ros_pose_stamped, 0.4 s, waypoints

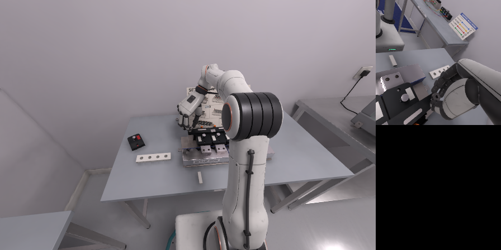R 554 75 961, 0 -1 -100, -51 86 -1, 15, tips 21 46 176, 34 83 178, 8 84 177, -15 61 79, -31 59 72. Base. Head -6 42. Camera 25 148 1457, 74 -8 -67, -10 -99 0
pose: {position: {x: 0.5539, y: 0.0754, z: 0.9613}, orientation: {x: -0.265, y: 0.964, z: -0.003, w: 0.000}}
gripper: {position: 0.0154}
thumb: {thumb_x: 0.0210, thumb_y: 0.0464, thumb_z: 0.1763}
index: {index_x: 0.0336, index_y: 0.0827, index_z: 0.1779}
middle: {middle_x: 0.0080, middle_y: 0.0835, middle_z: 0.1773}
ring: {ring_x: -0.0147, ring_y: 0.0608, ring_z: 0.0791}
little: {little_x: -0.0312, little_y: 0.0594, little_z: 0.0717}
base: {forward: 0.0000, left: 0.0000, turn_left: 0.000}
head: {pan: -0.104, tilt: 0.733}

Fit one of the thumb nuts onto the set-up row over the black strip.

pose: {position: {x: 0.5539, y: 0.0750, z: 0.9561}, orientation: {x: -0.265, y: 0.964, z: -0.004, w: 0.000}}
gripper: {position: 0.0001}
thumb: {thumb_x: 0.0219, thumb_y: 0.0650, thumb_z: 0.1710}
index: {index_x: 0.0316, index_y: 0.0727, index_z: 0.1745}
middle: {middle_x: 0.0078, middle_y: 0.0739, middle_z: 0.1733}
ring: {ring_x: -0.0144, ring_y: 0.0606, ring_z: 0.0793}
little: {little_x: -0.0303, little_y: 0.0590, little_z: 0.0725}
base: {forward: -0.0001, left: 0.0000, turn_left: 0.000}
